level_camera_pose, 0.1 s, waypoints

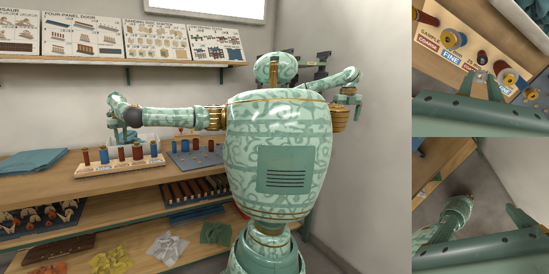R 704 178 1006, 0 100 0, 100 0 -7, 110. L -453 286 1018, -1 100 0, 74 0 67, 30. Base. Camera 445, 0 26 97, 100 1 0
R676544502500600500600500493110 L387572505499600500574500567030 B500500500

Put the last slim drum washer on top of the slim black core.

L385572507499600500574500567017
